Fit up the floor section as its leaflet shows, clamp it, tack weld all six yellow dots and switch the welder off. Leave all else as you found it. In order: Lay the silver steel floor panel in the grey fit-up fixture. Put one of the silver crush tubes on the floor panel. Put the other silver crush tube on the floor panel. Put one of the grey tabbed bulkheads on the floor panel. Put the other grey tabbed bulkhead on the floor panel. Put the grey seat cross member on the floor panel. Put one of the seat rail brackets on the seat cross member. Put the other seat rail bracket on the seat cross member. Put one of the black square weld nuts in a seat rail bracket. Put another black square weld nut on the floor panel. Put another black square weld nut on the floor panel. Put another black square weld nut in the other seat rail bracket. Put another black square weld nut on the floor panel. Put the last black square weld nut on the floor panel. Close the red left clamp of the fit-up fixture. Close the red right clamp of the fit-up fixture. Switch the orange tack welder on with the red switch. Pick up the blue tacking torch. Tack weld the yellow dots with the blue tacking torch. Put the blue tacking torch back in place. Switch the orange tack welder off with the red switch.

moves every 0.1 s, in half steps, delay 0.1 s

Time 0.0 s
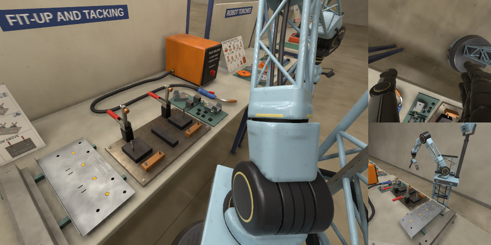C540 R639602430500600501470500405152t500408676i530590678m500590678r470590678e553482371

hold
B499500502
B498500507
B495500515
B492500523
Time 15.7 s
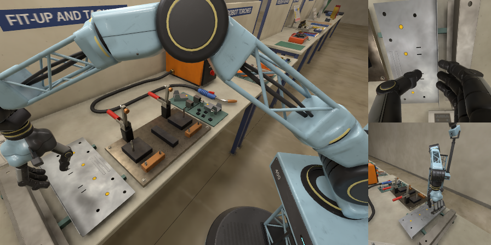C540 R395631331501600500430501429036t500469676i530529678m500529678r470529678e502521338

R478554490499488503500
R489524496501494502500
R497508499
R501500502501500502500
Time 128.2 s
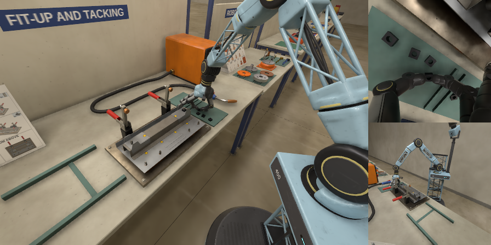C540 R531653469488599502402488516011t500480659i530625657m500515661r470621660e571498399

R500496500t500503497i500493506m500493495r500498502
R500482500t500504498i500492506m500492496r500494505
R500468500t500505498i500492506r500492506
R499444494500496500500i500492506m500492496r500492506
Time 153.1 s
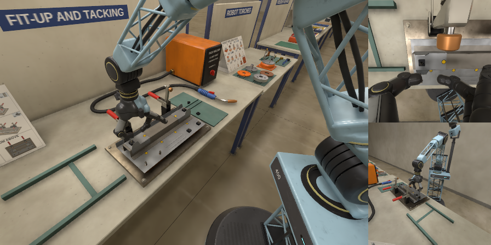C540 R464621377501600501573498568032t500471658i530623659m500527660r470624657e535480320

R595500591500542496500
R592500597499542494500
R592498597500542496500
R590500598502542495500
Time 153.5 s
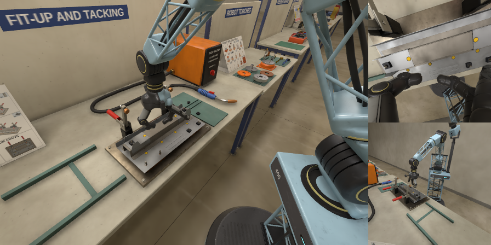C540 R483621395504600500590497544032t500471658i530622659m500527660r470624657e537479327

R590502598502542495500
R590500598502542495500
R592500597502542495500
R592500597502542495500
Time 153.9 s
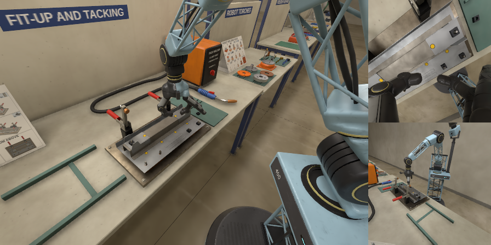C540 R502621415507600499599494516032t500471658i530622659m500527660r470624657e537481336

R590502598502542495500
R590500598502542495500
R585510598502540495500
R579528598500540496500
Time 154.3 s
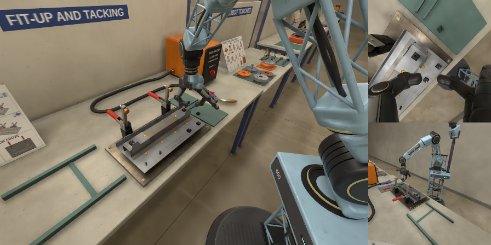C540 R520621435509600497599490486032t500471658i530622659m500527660r470624657e535486348

R559556594501534497500
R538586584501528497500
R515600563503518497500
R500604548502512499500
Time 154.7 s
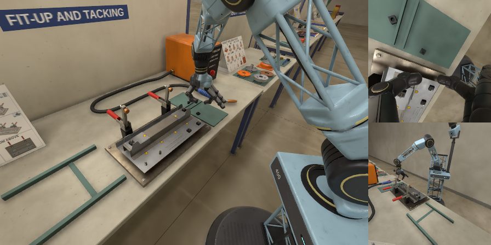C540 R531634453511599494593488464032t500471658i530622659m500527660r470625657e528500365

R493588534503506501500
R494564525503504501500
R492536512
R495514504
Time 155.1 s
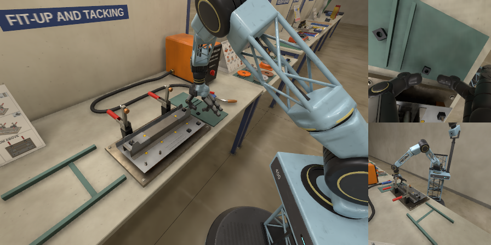C540 R530650460511599494591487460032t500471658i530622659m500527660r470625657e525511373

hold
hold
R499500498
hold
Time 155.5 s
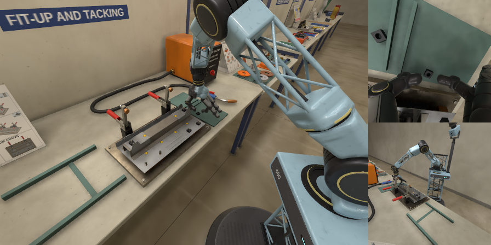C540 R530651460511599495591488460032t500471658i530622659m500527660r470625657e525511373

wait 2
R500512500500502500500t500504500i500502498m500496500
R500520500t500505500m500495500
R500518500m500495500
R500508500t500503500i500503497m500495500
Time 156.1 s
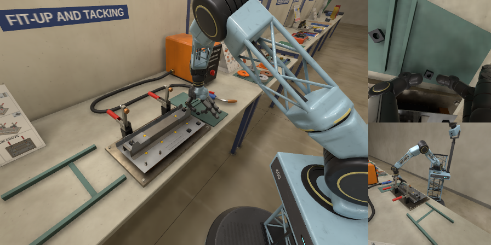C540 R530654460511599495590488459025t500475658i530621660m500523660r470625657e524513374

Rt500503500m500495500
Rt500503500m500495500
Rt500504500m500495500
Rt500504500m500495500
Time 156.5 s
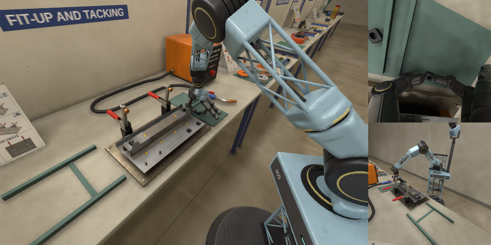C540 R530654460511599495590488459016t500478658i530621660m500517660r470625657e524513374

Rt500504500m500495500
Rt500500499m500499499
Rt500501498i500503497m500496497r500498502
R500498500t500503497i500499501m500493496r500493506
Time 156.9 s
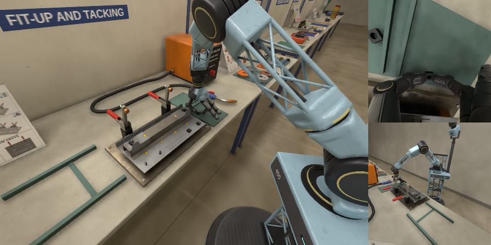C540 R530654460511599495590488459012t500480659i530621661m500515661r470624657e524513374

R500494500t500504498i500495504m500492496r500493506
R500482500t500504498i500493506r500492506
R500468500t500505498i500492506m500492496r500492506
R498446495i500493505r500492506
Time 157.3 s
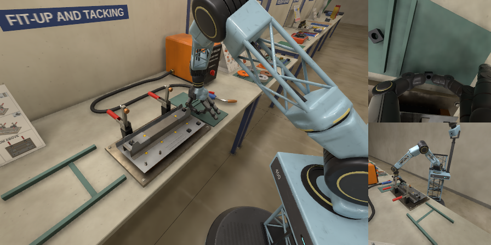C540 R530652460511599495590488459011t500479658i530615665m500514660r470616664e525511373

R495426489500496500500r500492505
R489404481500492500500i500499501r500492505
R484392470499488498500r500492505
R473396455499482498500r500492505
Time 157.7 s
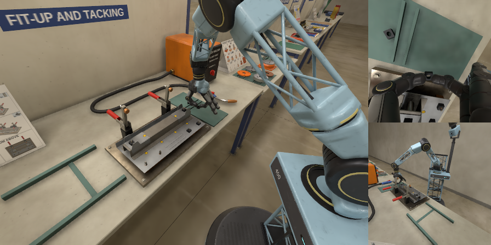C540 R528636457511599496592489462011t500480658i530607671m500514660r470606671e528500364

R462412434499472498500
R454438416500464500500
R445466402500458500500
R441490393497456499500e521458429
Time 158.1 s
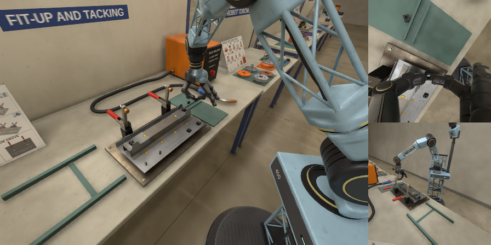C540 R521620443511599499598489482011t500480658i530608670m500514660r470600675e533487348

R438500392497456499500
R439500394499456498500
R440498391499456498500
R440500391497454499500
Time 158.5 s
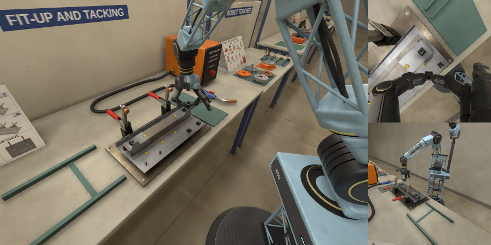C540 R509620422512599502598488513011t500480658i530608670m500514660r470599675e537481334

R441502393498454501500
R442508395498456501500
R441518393498456501500
R443530396498458501500
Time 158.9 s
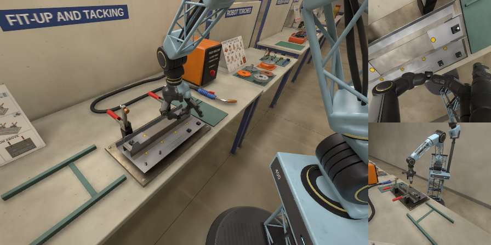C540 R497621400511599505589488543011t500480658i530608670m500514660r470599675e539477323

R445544402500460500500
R449554411500462500500
R455562419500466500500
R468556438498474501500
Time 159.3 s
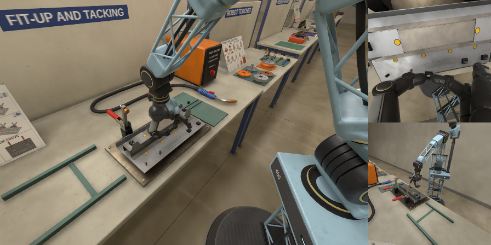C540 R486630381509599508574487566011t500480658i530608670m500514660r470599675e535480316

R478542455498482501500
R487524475498490501500
R493510490
hold
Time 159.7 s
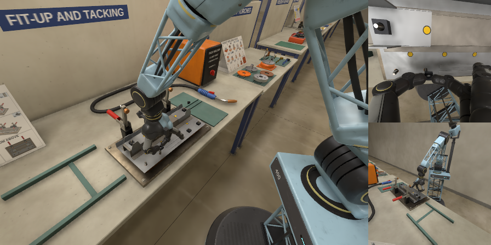C540 R481638372509599509565488575011t500480658i530608670m500514660r470599675e531482315

R500498500501500502500
hold
hold
hold
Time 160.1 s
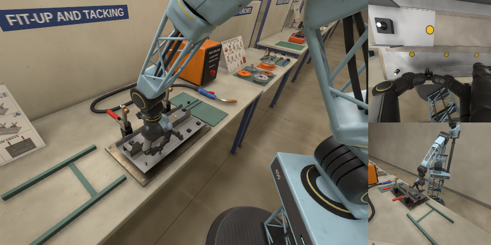C540 R481637372508599509565488575011t500480658i530608670m500514660r470599675e532482315

R501504502495498502500
R503506501492498506500
R503506503490498507500
R502506499490498507500
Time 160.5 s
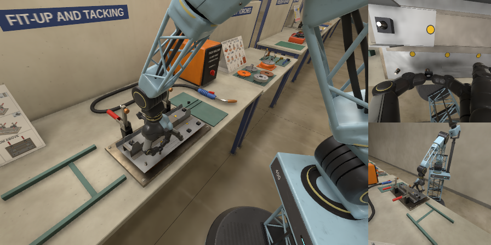C540 R481638372505600506565492576011t500480658i530608670m500514660r470599675e533481319

R501510497
R500514500
R500516500
R500518500
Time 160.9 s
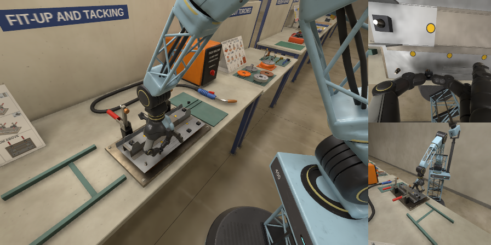C540 R481641372503600502564496576011t500480658i530608670m500514660r470599675e533482322

R500518500
R500516500
R500510500
hold
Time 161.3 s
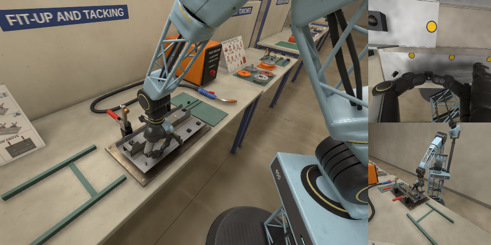C540 R481644372503600502564496576011t500480658i530608670m500514660r470599675e531483323

hold
Rt500504498m500494497
Rt500501499m500498499
Rt500499500m500501500
R500500500
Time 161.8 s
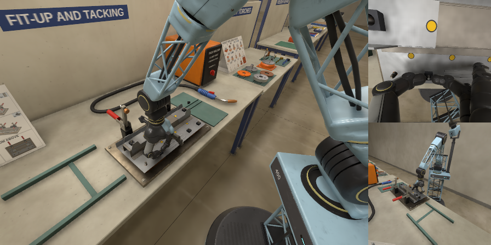C540 R481644372504600502565496576011t500479658i530608670m500514660r470600675e530484323

Rt500498500m500502500
hold
Rt500496500m500504500
Rt500494500i500505496m500508500r500506497
Rt500492500i500509494m500510500r500516490
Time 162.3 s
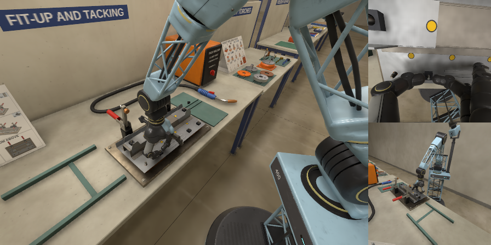C540 R481644372504600502565496576018t500476658i530608670m500518660r470600675e531483323

Rt500495500i500510493r500518488
Rt500498500i500511491r500512491
Ri500508493r500508493
Ri500505496r500507494
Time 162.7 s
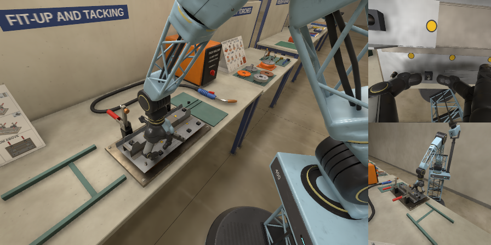C540 R481644372503600502564496576032t500471658i530619662m500526660r470617663e531483323

Rr500506495
Ri500504496r500504497
R500498500
R500494500
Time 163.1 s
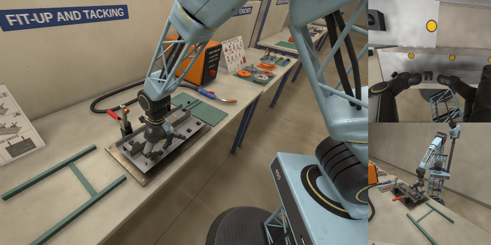C540 R481644372503600502564496576032t500471658i530623658m500526660r470625657e531483323

R500478500
R502460499
R509440500r500501499
R520428506500502500500
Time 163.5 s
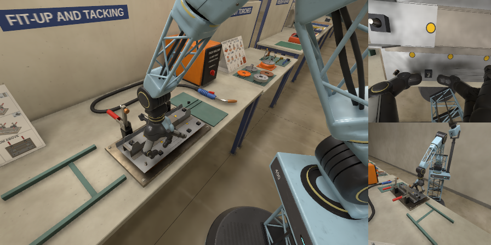C540 R482639372503600502564497576032t500471658i530624657m500526660r470624658e535479321

R545422526500506500500
R567426547502508499500
R569450581501512497500
R553478610501512497500
